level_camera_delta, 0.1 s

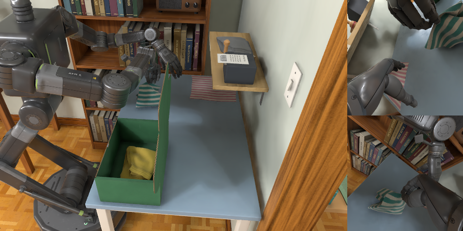R -112 730 1188, 0 100 1, 11 -1 99, 0, tips 15 48 121, 21 57 126, 4 55 123, -13 52 122, -28 54 109. L -8 760 1337, 23 96 12, -59 4 81, 96, tips 15 12 123, 21 -104 125, 4 -106 125, -13 -107 122, -28 -104 102. Base. Camera 1623, 1 62 78, 100 -1 0

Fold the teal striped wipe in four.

Rt502510496i499490496m500499500r500500500l500499500 Lt500500499i500498500m500500500r500500500l500500500 B500500500
